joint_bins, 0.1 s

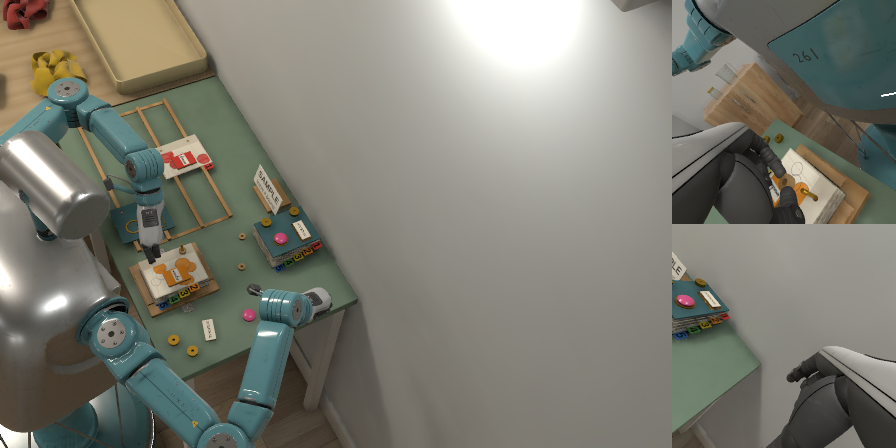R joints 120 93 -88 125 -103 75 -142, 467 -413 174, 0 0 -100, 100 -9 0, 72, tips 15 -12 123, 16 106 124, 6 44 74. L joints 100 26 -83 121 105 -63 -28, 338 -16 102, 1 0 -100, 49 87 1, 5, tips 17 -32 106, 18 -61 108, 6 -43 69. Torso joints 172. Base. Camera -159 -864 1665, 47 33 -82, 70 -70 12

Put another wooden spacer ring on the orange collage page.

128 128 128 128 128 128 128 190 128 128 128 128 128 128 128 128 128 128 128 128 128 128 128 128 9 128 128 128 128 128 128 128 128 128 128 128 128 128
